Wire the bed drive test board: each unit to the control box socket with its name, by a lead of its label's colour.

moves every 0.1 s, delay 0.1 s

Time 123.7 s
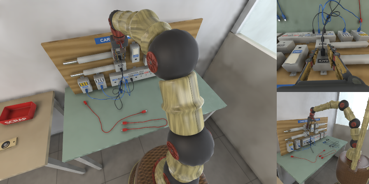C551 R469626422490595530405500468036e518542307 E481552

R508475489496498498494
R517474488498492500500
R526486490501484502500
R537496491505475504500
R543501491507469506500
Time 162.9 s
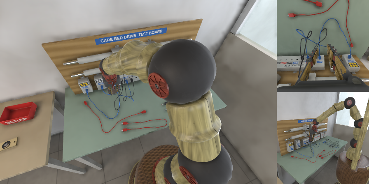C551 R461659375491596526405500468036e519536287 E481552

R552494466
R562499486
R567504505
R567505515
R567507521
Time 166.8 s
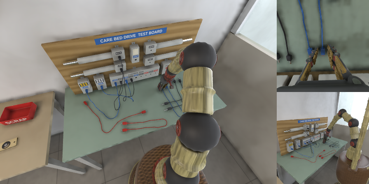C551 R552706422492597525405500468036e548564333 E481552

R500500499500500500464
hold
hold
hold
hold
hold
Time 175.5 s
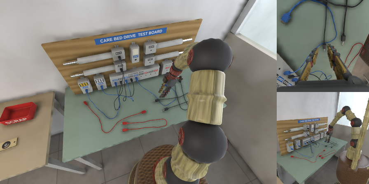C551 R546691395474596493526500403036e550555323 E481552

hold
Re499496503
hold
hold
hold
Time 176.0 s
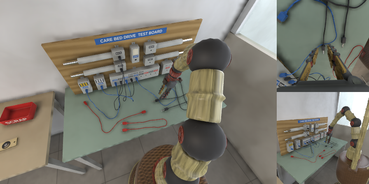C551 R546693394474596493527500404036e550556324 E481552

hold
hold
R499501499
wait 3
R497509496500502500500
R494517494500504500500
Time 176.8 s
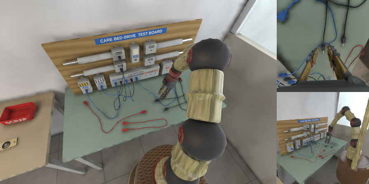C551 R545693394474596493527500404036e550556324 E481552

R492522493500504500500
R494519496
R495517497
R496515498
R497509498
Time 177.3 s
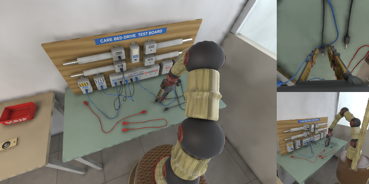C551 R542703392474596493523500403036e549559327 E481552

hold
R500500499
R500501499500500500464
hold
hold
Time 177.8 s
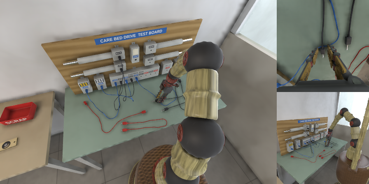C551 R542705392474596493523499403036e549560328 E481552

R500500499
hold
hold
hold
hold
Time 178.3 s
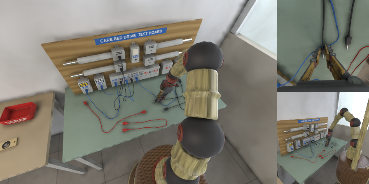C551 R542705392474596493523500403018e549560328 E481552

hold
hold
hold
hold
R506486501501501500500
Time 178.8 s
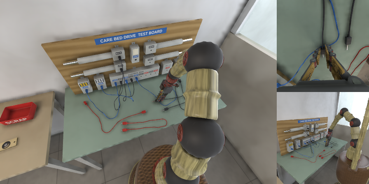C551 R542705392474596493523499403017e549560328 E481552

R511472502501503500500
R509466503500508500500
R503473501499512500500
R497478503500516499500
R493480505500519500500
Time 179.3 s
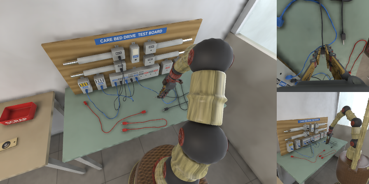C551 R545692393474596497510500401017e550554322 E481552

R484482510500525500500
R476484517500532500500
R468484522500536500500
R466485524500538500500
R466486524500538501500
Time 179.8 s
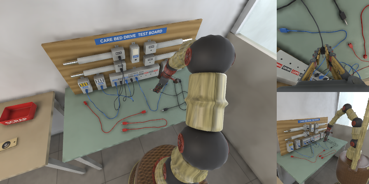C551 R534683402476597510460500409017e544549316 E481552

R466487524501538501500
R468488523501537500500
R471491522501534500500
R478496518501527501500
R485503515500520501500
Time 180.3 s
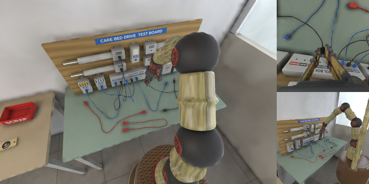C551 R518677414487597523413500450017e535547315 E481552

R490511515500515501500
R491517518500511500500
R492520518501507500500
R494519516
R497512509
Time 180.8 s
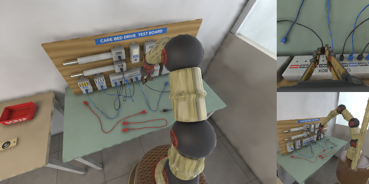C551 R513684423492597524405500469017e530552323 E481552

hold
hold
hold
hold
hold
R499500506502499501500
